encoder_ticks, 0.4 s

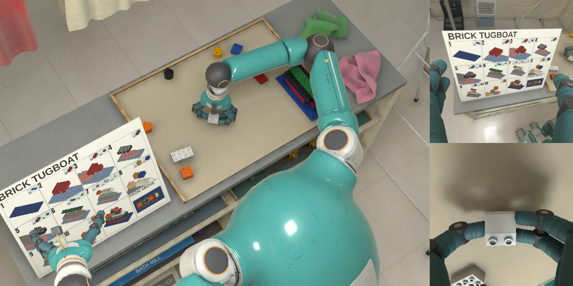R joints 97 64 -66 114 89 -90 -146, 462 -157 34, 0 1 -100, -79 -62 0, 27, tips 0 -23 129, 12 21 130, -12 21 130. L joints 134 147 -66 118 -47 77 -96, 328 426 380, 73 -37 -58, -38 -92 11, 126, tips 0 75 145, 12 -74 147, -12 -74 147. Torso joints 396. Base. Camera -225 591 1720, 32 -36 -87, -68 -73 5
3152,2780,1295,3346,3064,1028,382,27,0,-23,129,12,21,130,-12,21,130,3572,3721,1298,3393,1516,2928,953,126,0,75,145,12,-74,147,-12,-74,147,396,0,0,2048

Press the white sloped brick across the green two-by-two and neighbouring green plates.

3144,2907,1336,3434,3119,1022,639,12,0,-18,127,12,17,129,-12,15,129,3572,3721,1299,3393,1517,2928,954,126,0,75,145,12,-74,147,-12,-74,147,396,0,0,2048
